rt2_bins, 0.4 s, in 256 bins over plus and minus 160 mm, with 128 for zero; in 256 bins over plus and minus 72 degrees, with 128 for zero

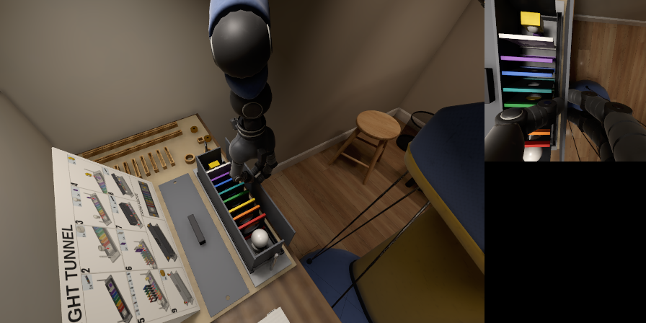R 469 -255 154, -7 -3 -100, -93 -37 7, 0, tips 0 -10 175, 15 10 178, -15 10 177. Base. Camera 549 94 663, -9 -62 -78, -99 13 1

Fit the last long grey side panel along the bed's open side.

0 130 129 127 128 128 128 255 128 128 128 128 128 128 128 128 128 128 128 128
